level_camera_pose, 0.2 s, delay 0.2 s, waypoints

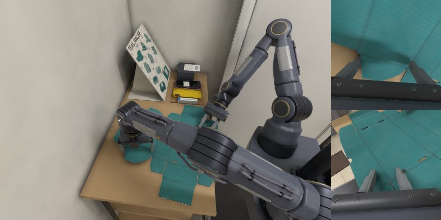R 196 663 551, -53 63 -57, -72 1 69, 45. L -117 654 425, 3 100 0, 100 -3 7, 110. Base. Camera 680, 0 70 72, 100 0 0
R549666388447563443428501569045 L471664356503600500600497507110 B500500500

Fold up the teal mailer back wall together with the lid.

R549668388448566446428500570045 L475650356505600500600495505110
